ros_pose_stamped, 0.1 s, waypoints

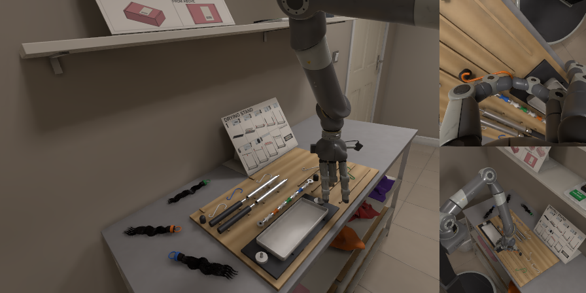R 370 -242 72, -2 7 -100, -34 94 7, 0, tips 0 -12 158, 30 101 173, 0 8 160, -30 101 173. Base. Camera 314 541 588, 49 -76 -42, -86 -49 -12
pose: {position: {x: 0.3698, y: -0.2420, z: 0.0723}, orientation: {x: 0.173, y: -0.984, z: -0.037, w: 0.004}}
gripper: {position: 0.0000}
thumb: {thumb_x: 0.0000, thumb_y: -0.0118, thumb_z: 0.1577}
index: {index_x: 0.0303, index_y: 0.1012, index_z: 0.1735}
middle: {middle_x: 0.0000, middle_y: 0.0080, middle_z: 0.1595}
ring: {ring_x: -0.0303, ring_y: 0.1015, ring_z: 0.1729}
base: {forward: 0.0000, left: 0.0000, turn_left: 0.000}

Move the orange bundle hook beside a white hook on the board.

pose: {position: {x: 0.4219, y: -0.2928, z: 0.0723}, orientation: {x: 0.173, y: -0.984, z: -0.032, w: 0.008}}
gripper: {position: 0.0004}
thumb: {thumb_x: 0.0000, thumb_y: -0.0096, thumb_z: 0.1563}
index: {index_x: 0.0303, index_y: 0.1009, index_z: 0.1734}
middle: {middle_x: 0.0000, middle_y: 0.0042, middle_z: 0.1576}
ring: {ring_x: -0.0303, ring_y: 0.1001, ring_z: 0.1737}
